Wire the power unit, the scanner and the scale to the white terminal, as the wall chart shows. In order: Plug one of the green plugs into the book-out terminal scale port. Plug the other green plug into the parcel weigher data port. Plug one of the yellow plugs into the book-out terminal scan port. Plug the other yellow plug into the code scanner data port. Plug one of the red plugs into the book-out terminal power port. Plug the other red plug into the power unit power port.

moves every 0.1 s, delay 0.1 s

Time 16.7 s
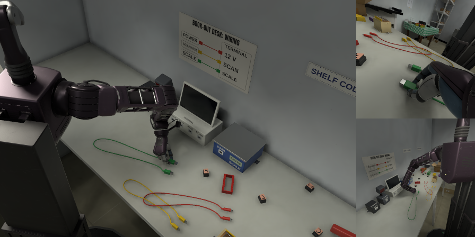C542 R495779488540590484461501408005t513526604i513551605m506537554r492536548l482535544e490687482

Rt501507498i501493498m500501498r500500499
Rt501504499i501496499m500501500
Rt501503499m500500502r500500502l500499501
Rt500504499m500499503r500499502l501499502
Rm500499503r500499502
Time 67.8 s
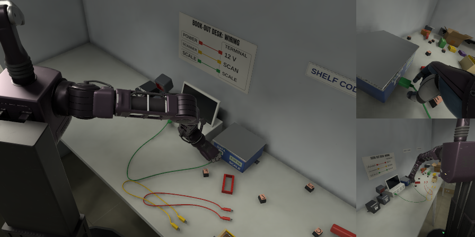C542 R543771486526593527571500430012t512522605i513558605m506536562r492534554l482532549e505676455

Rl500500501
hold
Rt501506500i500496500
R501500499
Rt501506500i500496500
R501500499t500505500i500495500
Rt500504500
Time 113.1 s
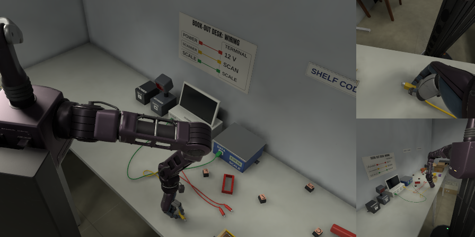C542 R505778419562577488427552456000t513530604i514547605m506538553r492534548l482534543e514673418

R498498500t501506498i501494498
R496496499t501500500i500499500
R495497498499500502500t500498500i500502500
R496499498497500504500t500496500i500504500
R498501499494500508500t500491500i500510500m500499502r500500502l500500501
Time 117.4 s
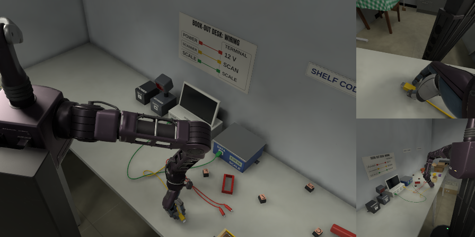C542 R505779419546586478418531452006t512526605i513552606m505536562r491534555l482533550e514674421

R504501504493500512500t499506498
R503501503494500510500
R502501502495500509500i500498499
R502501502495500508500t500504499i500497499
R501501501496500507500i500496499
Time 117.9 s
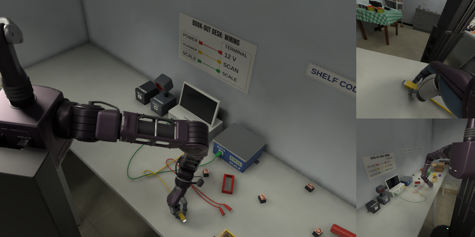C542 R506779420527590467414507450005t511528604i513555606m505536562r491534555l482533550e513679425

R500501501497500505500t501503499
R500500501498500502500i500495499
hold
R499500500t501503500
Ri501495499
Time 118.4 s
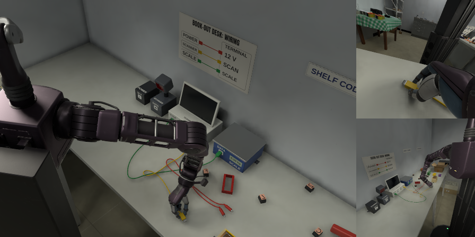C542 R507780421521591463414500449005t512527604i513554606m505536562r491534555l482533550e512680427

Rt501503500
Rt501503499i501495499
Ri500495499
hold
Ri500495499
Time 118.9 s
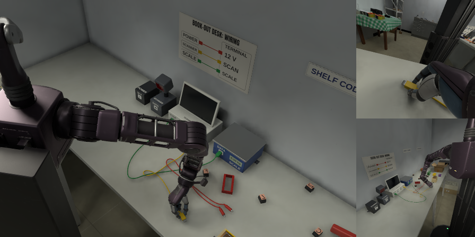C542 R507780421522591463414500449006t512526604i513553606m505536562r491534555l482533550e512680427

hold
hold
hold
hold
hold
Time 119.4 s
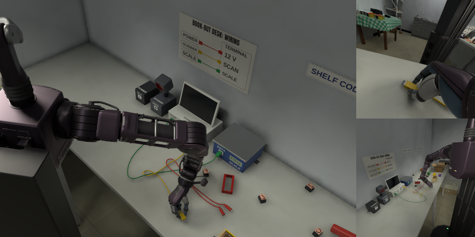C542 R507780421522590463414500449006t512526604i513552606m505536562r491534555l482533550e512680427

Ri501495498
Rt501504499
hold
hold
hold
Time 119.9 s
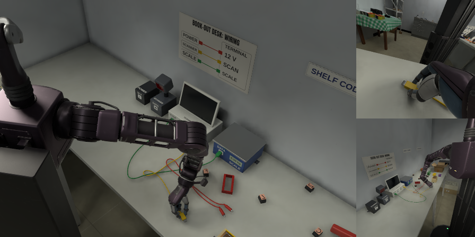C542 R507780421522590463414500449006t513526605i513552605m505536562r491534555l482533550e512680427

Rt501505499
Rt500507499
Rt501512497i501490497m500500498r500500498l501500498
Rt501517494i502485494m500500497
Rt502517494r500500498
R499499500i503484494m500500497r500500498l501500498
R499497500m500500497r500500498
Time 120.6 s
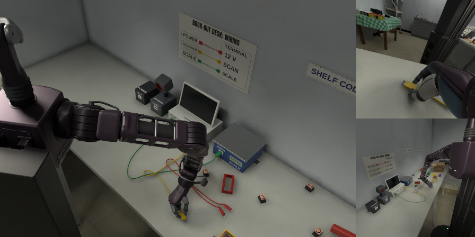C542 R507780421522590463414500449004t513527604i513551605m505536559r492534553l482533548e512680427

R499494500r500500498l500500498
R499491500
R499486500m500500497r500500498l500500498
R499482500501500499500
R498476500502500497500
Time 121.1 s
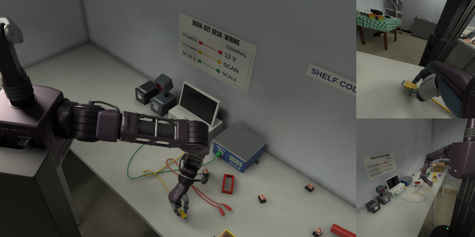C542 R507775421522591464414500449004t513527604i514551605m505537555r492534551l482533545e513678425

R498470500503500493500m500501498r500501498l500501499
R498469499504500493500
R499474499503500495500
R499483500
Rr500501499l500501499
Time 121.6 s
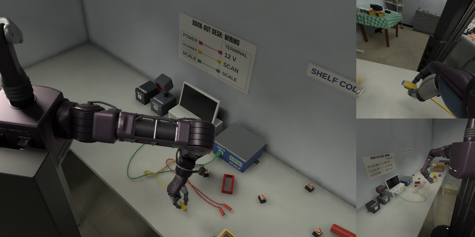C542 R507762420530590468414511449005t513527604i514551605m505538553r492535549l482534544e516666414

hold
R499500500
hold
B501500503
B504501512
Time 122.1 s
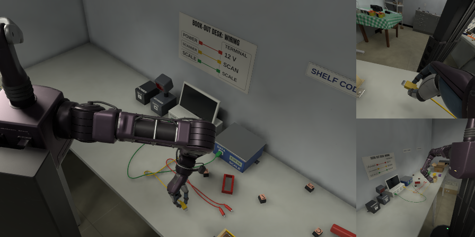C542 R507761420530590468414511449005t513527604i514551605m505538553r492536548l482535543e516665413

B509502526
B514504542
B518505555
B521506565
B524507572
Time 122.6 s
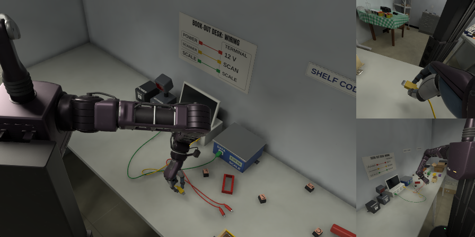C542 R503761441534590472422510439005t513527604i514551605m505538553r492536548l482535543e514665431

B525508577
B525508576
B524507573
B522507568
B519506558
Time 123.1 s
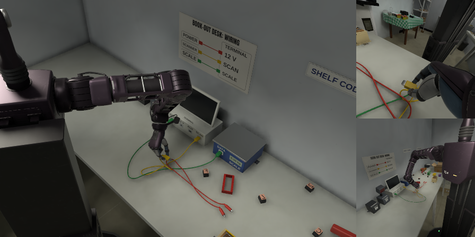C542 R486761485540590483443510419005t513527604i514551605m505538553r492536548l482535543e497665481

B515504546
B510503532
Rt504517494r500501499 B505501516
hold
hold
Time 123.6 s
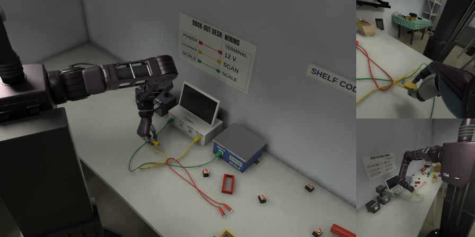C542 R477761498542590487451510413005t513527604i514551605m505538553r492536547l482535543e489665496

hold
hold
Rt501516494
hold
hold
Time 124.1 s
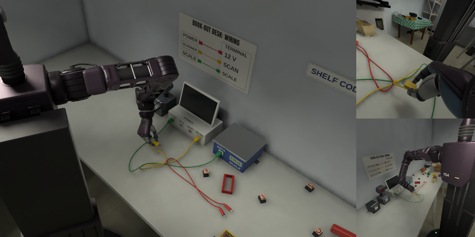C542 R477761498542590487451510414005t514527604i514551605m505538553r492537547l482535543e489665496

R497500508501496499500
R494500517503490497500
R491499527504484496500
R490499532505480495500
R489500537505476495500
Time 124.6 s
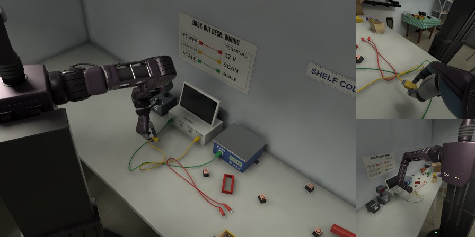C542 R476761506546589498465516407005t513527604i514551605m505538553r492537547l482535543e487667499

R489500540505473496500
R489500541503471497500e483505522
R490500539501471498500e481504523
R490500539498471498500e478501525
R491500538495471498500e477501524
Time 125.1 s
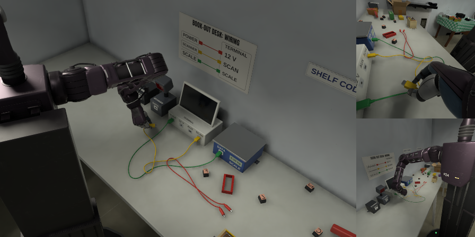C542 R471761527545586525513521403005t513527604i514551605m505538553r492537547l482535543e479671509

R491501539492471498500e473501526
R491504537489473497500e470504525
R491507537488475495500e465508525
R491511535488476494500e463513522
R491514530490479494500
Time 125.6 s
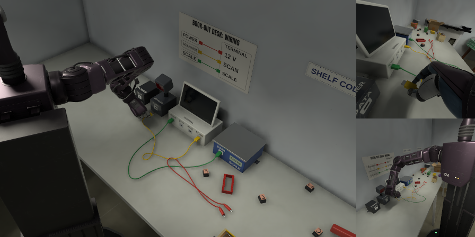C542 R467764547536589529558503418005t513527604i514551605m505538553r492537547l482535543e465672523

R493515523492484494500
R496513515496490496500
R497510509498495498500
R498507505
R498505503
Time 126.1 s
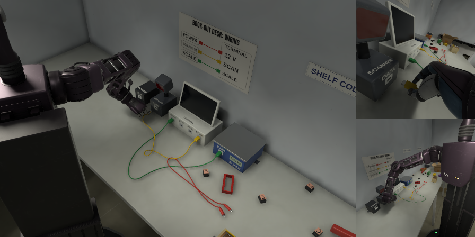C542 R464770557536589527573490433005t513527604i514551605m505538553r492537547l482535543e451680528

hold
R499500500
hold
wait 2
R504500504502500500500
R509500508503500501500
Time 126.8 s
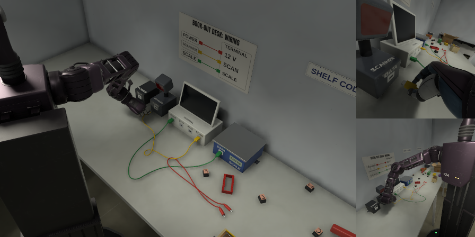C542 R464771558536589527573491432005t513527604i514551605m505538553r492537547l482535543e449682528

R510499510503500501500
R509499509503500501500
R506499506
R503499503501500501500
R501499501
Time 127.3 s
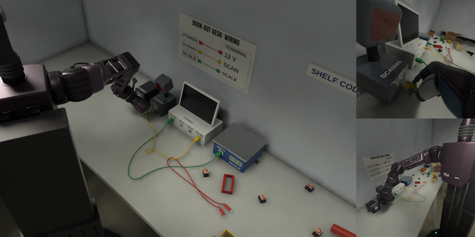C542 R469771562535588531573495432005t513527604i514551605m505538553r492537547l482535543e450682528

R500499500501500500500
hold
hold
hold
R500499500499501500500
R501499502
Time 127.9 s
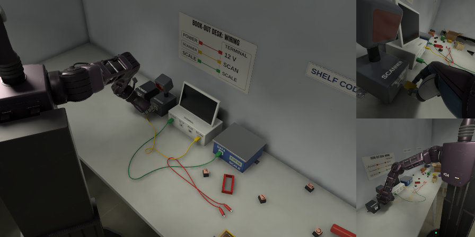C542 R469771563535588531573495432005t513527604i514551605m505538553r492537547l482535543e450682528

R501499502499501500500
R501499501
R501499501
R501499501
R501499501500501500500
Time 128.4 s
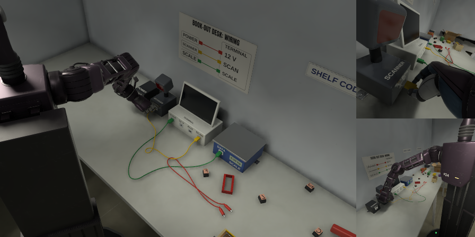C542 R470771564535589530572495431005t513527604i514552605m505538553r492537547l482535543e450683528

R501500502500502500500
R501500502
R502500502
R502499502501501500500
Rt504516495i502485495
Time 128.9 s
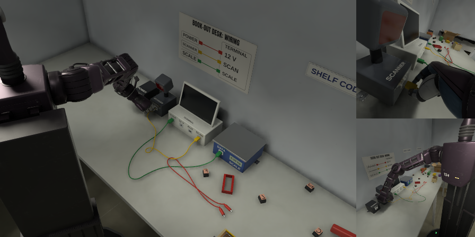C542 R470771565535589529571495430004t512528604i513552605m505538553r492537547l482535543e449684528

R501500501
hold
Rt505515495i503483494
hold
Rt506518493i504480492
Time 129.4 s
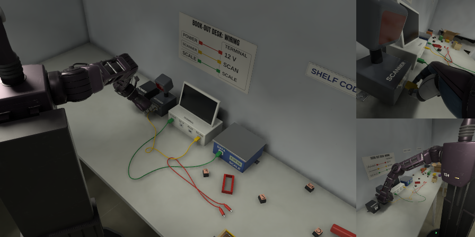C542 R470771565535589529570495429004t512528604i513552605m505538553r492537547l482535543e449684528

R501500501501501499500t506528487i506471485
R501500501501501498500t506530485i505468482
R501500503501501498500
R501500504501502499500t507530485
R502500504
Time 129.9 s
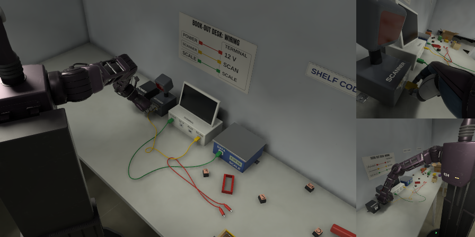C542 R471771565538588529569494428003t511529604i513552605m505538553r492537547l482535543e448684528

R503500504500502500500i507469483
R504500505
R503500506500502500500
R504500506
R505500506501501499500
